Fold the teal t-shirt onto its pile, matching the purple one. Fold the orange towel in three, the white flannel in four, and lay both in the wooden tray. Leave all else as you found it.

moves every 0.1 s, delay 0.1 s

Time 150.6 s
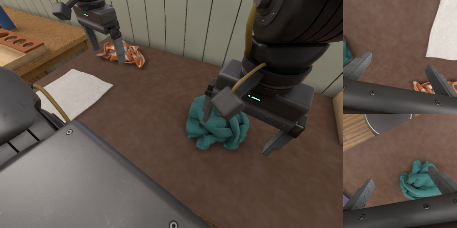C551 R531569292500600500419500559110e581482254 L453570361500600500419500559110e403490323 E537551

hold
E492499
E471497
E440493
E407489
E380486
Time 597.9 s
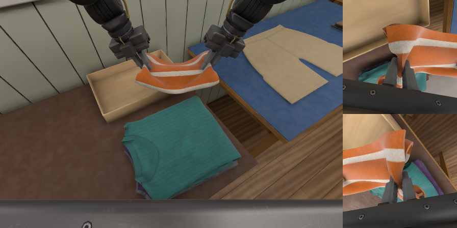C556 R529597361462593499593538501011e602519319 L479597360538592500592462500011e406518319 E500556

R502499499 B512501561
B510501555
B509501550
B508501542
B507501536
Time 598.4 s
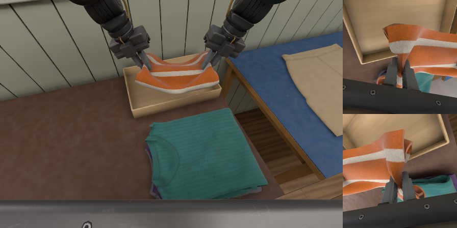C556 R529597361462593499593538502011e602519319 L479597360538592500592462500011e406518319 E500556

R503499499 L500499500 B505501529
R503499499500500500500 B503501520
R503499499 B502501513
R503499499 L500499499 B501501506
hold
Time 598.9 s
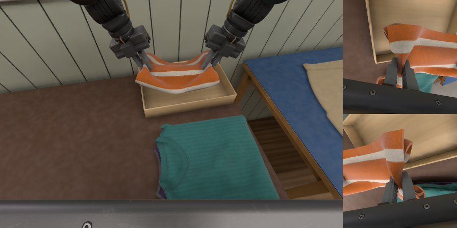C556 R529597361462593499593538501011e602519319 L480597360538592500592462500011e406518320 E500556

hold
hold
hold
R503500506 L503500504500499500500 B500500500
R506501514501498500500 L506501508500498501500
R509502522501496499500 L508502513501496501500
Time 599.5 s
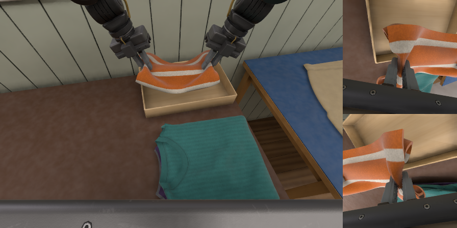C556 R530597363462593499593538501011e601519320 L481597361538592501592462501011e408519321 E500556

R512504526501495499500 L510504517501495502500
R512506526502495498500 L510506517501494502500
R511508525502495498500 L509508515501494502500
R510509522502495499500 L508510514501494501500
R509510519502495499500 L507511513501494501500
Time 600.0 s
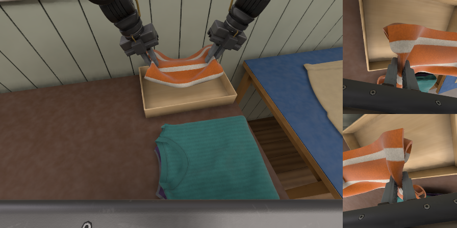C556 R535600375464593498593536509011e594521323 L486600369536593505593464507011e416521324 E500556

R508511517502495498500 L506512511501494502500
R507512514502495498500 L505512508501494502500
R505514511501496498500 L503513506501495502500
R504516509501497498500 L502515505500496502500
R504519507502498498500 L501519504500497502500
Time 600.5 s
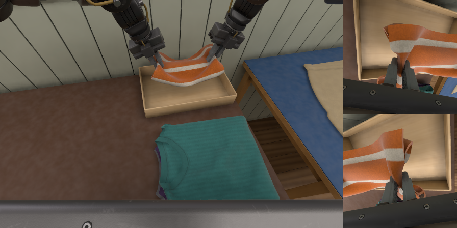C556 R538607383466594497592534517011e587526327 L489607374533594509593466514011e421526326 E500556

R503522506502498499500 L501522503
R503525505501498499500 L501525502501498502500
R503527504501499498500 L500527502501497502500
R502527503502499498500 L500528501500497502500
R502527502 L499527501500498502500
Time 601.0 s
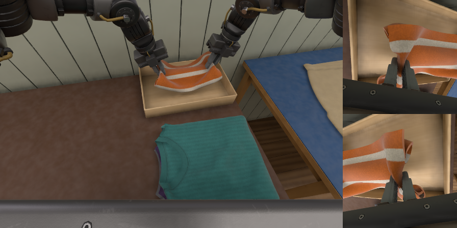C556 R539619386467595498593532520011e585534329 L490619375531594511593468517011e424533329 E500556

R502526501501499498500 L499526500
R502525501 L498525500e506513503
R501524500 L498525500499499501500
R501525500500500499500 L498525499
R502523500499500498500 L498523499499499502500
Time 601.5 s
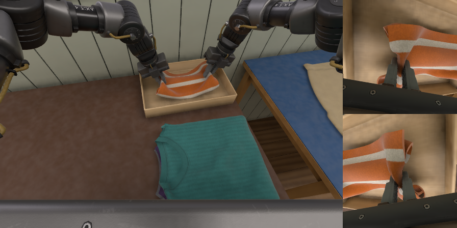C556 R539631386469595498593531521011e584542331 L491631376530595510593469518011e427541330 E500556

R501520500 L498520500499499502500
R501515500 L498515500
R501510500 L498510499
R501505499 L498506499
R501503499
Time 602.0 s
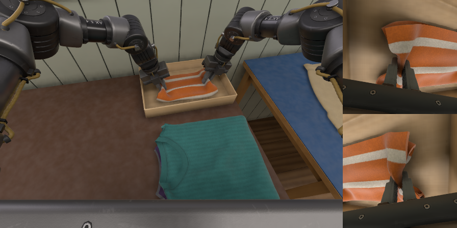C556 R539639386470595497593530521011e581547332 L491639376529595510594470518011e428546331 E500556

hold
hold
R501500500500500498510 L498501500499500502510
R502499500500500497521 L498500500499500503521
R502497500500500496500 L497498500499499504500
R500495500501500497520 L499495500499499503519
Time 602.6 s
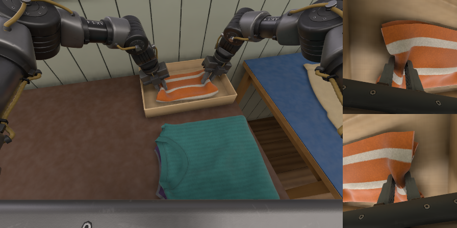C556 R540639386472596497594528521032e580546332 L490639376527596509594472519032e430545331 E500556

R500495499501500497500 L500495499499500503500
R501496499501500497509 L499496499500500503509
R500497500 L499497500500500503500
R501497501500500498500 L499497500
R506495501500500497500e498501500 L494495499499500502500
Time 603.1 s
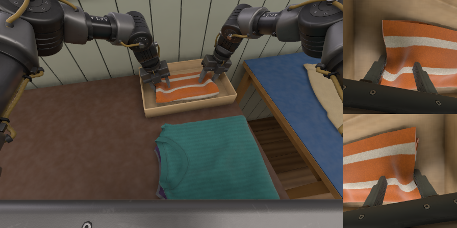C556 R540637386476597499595523521055e579543332 L489637376522597508595477520055e433543331 E500556

R511491502501500497500e502500499 L488491498499500503500
R513486501501500496500 L487486497499500504500
R513480501501500496500 L489480496499500504500
R509475500500500496500 L492475495499500504500
R506473499 L495473496500500503500
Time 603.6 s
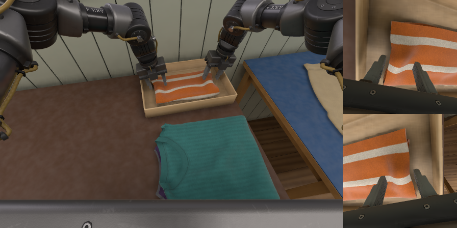C556 R545630387482598500596517521055e580539331 L484630374516598507596483520055e431535330 E500556

R504472497500500498500 L497472496500500502500
R504472496501500498500 L497472496499500502500
R505473495500501498500 L496473494499500502500
R507475494499502498500 L494475492499501502500
R508476492499502498500 L492476491498502502500
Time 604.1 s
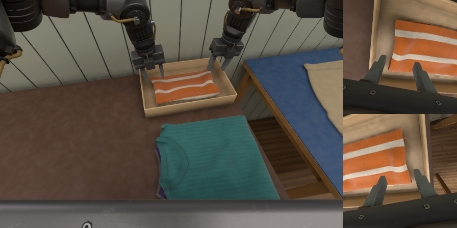C556 R548617386486599500597513521055e582528329 L482616372512599506597487520055e430525327 E500556

R508477490499502498500 L490477490498502502500e495479493
R509477487499502498500 L488478488499502502500
R511478485499502498500 L486478487499502502500
R511479483499502498500 L485479485498502502500
R512480482499502498500 L484480485498502502500
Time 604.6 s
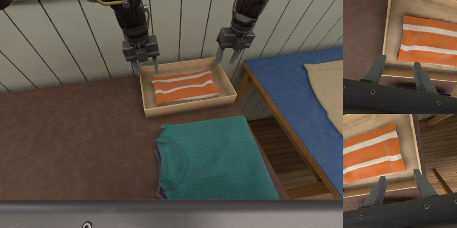C556 R552606380489599500598511517055e587521325 L477606367510599504598490517055e426518324 E500556

R511483483499501498500 L484482486
R511485485499501498500 L486485486499501501500
R508489488 L489489489499501501500
R506493491500501499500 L492493492499501501500
R503497495 L496497496
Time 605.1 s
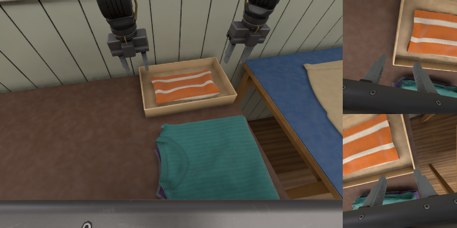C556 R558597372492600499599508515055e596514320 L470597359507600502599493515055e418510320 E500556

hold
R500500500
hold
hold
B500500501
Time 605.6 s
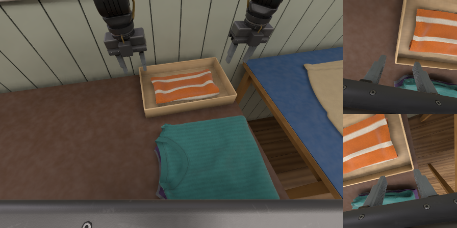C556 R559597371493600500599507514055e596514319 L469597358507600501599493514055e418510319 E500556

B499500505
B497500512
B496500519
L498499499 B495500525
R498499499 B494500530
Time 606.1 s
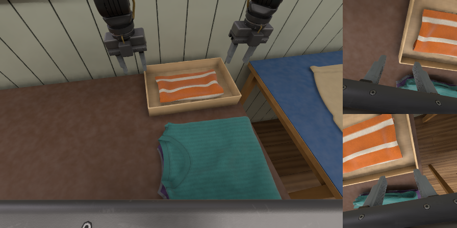C556 R559597371493600499599507514055e596514319 L469597359507600501599493514055e418510319 E500556

B493500535
B492500541
L499500499 B490500547
R499499500 B489499552
B488499557
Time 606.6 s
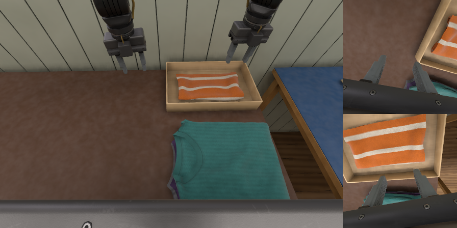C556 R558597371493600499599507514055e595513319 L469597358507600501599493514055e417510319 E500556

B488499560
R499500500 B487499564
B486499568
L499499499 B484499571
B484499574
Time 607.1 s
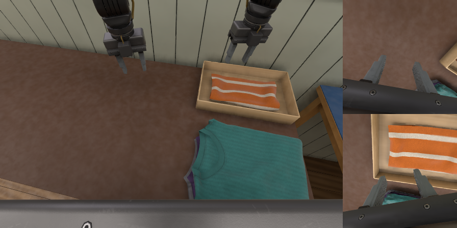C556 R558597371493600499599507514055e595514319 L468597358507600501599493514055e417510319 E500556

B484499579
B483499581
B483499581
B483499583
B482498585
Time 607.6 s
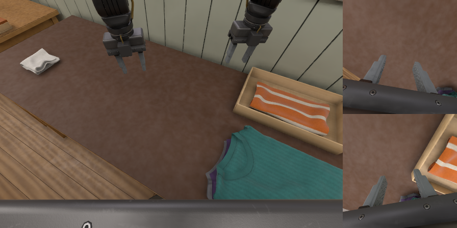C556 R558597371493600499599507514055e595514319 L468597358507600501599493514055e417510319 E500556

B482498585
B483498584
L500500500 B483498583
B482498583
B483498581
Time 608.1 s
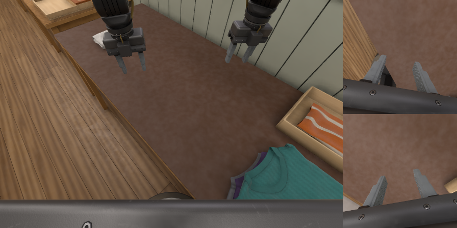C556 R558597371493600499599507514055e595514319 L468597358507600501599493514055e417510319 E500556

B483498580
B484498577
B485499574
B486499569
B485499568
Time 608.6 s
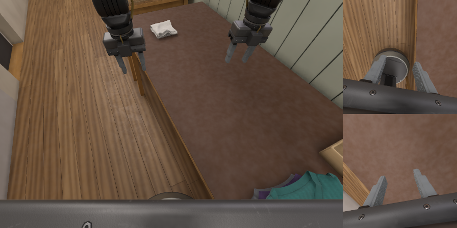C556 R558597371493600499599507514055e595514319 L468597358507600501599493514055e417510319 E500556

B486499564
L500499499 B488499560
B489499556
B490499551
R502501500 L502500500 B490499546
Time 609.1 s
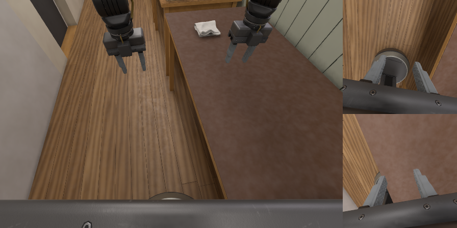C556 R558597371493600499599507514055e595514320 L468597358507600501599493514055e417510319 E500556

B491499542
B493499535
B494499530
B495499525
R501500500 L501500501 B497499518
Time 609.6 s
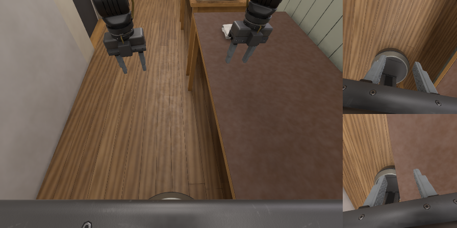C556 R558597371493600499599507514055e596514320 L469597358507600501599493514055e417510319 E500556

R502499499 L502500500 B498499512
L502500500 B499499507
B502499502
B508499500
R500501501 B516499501
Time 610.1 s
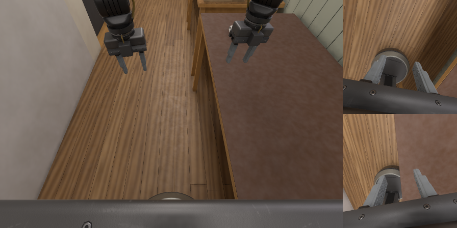C556 R559596371493600500599507514055e596514320 L469597359507600501599493514055e418510320 E500556

B524499503
R500502503499500500500 B532500506
B539500507
B546500506
B551500505
